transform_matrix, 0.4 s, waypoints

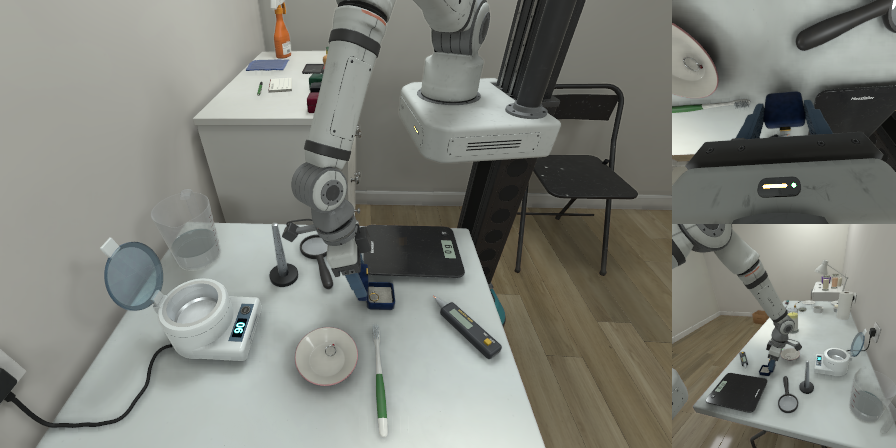R 356 463 65, -30 3 -95, -12 -99 0, 56. Camera 419 914 568, -4 -78 -63, -100 7 -3
matrix: 0.948 -0.115 -0.297 0.356 -0.110 -0.993 0.032 0.463 -0.299 0.002 -0.954 0.065; gripper: 0.056

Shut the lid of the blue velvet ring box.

matrix: 0.993 -0.117 0.008 0.343 -0.117 -0.993 -0.001 0.464 0.008 0.000 -1.000 0.066; gripper: 0.055
